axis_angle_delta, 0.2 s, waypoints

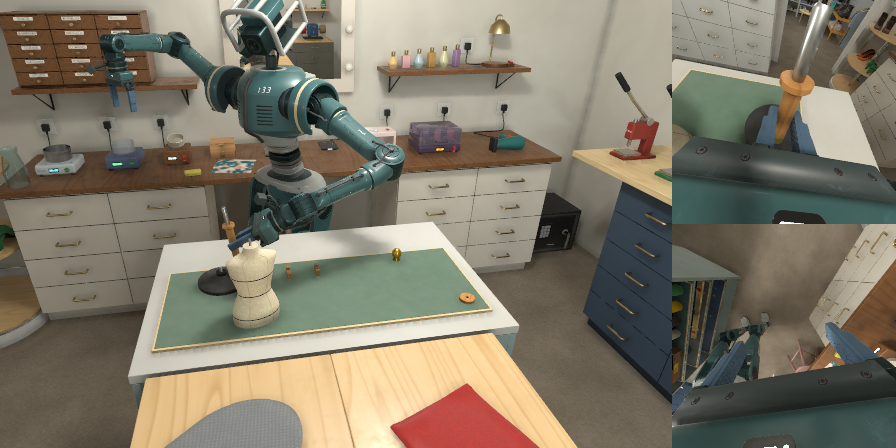R 343 -439 346, 0 0 -100, 0 -100 0, 110. L 499 323 125, 65 -61 -46, -69 -73 0, 19. Base. Camera 1153 1212 730, -69 -57 -45, -64 77 0

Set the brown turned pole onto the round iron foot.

right position: 0.0 0.0 0.0
left position: 1.3 -0.9 0.2; rotation: -0.67 -0.74 0.00 7.1; gripper: 0.0
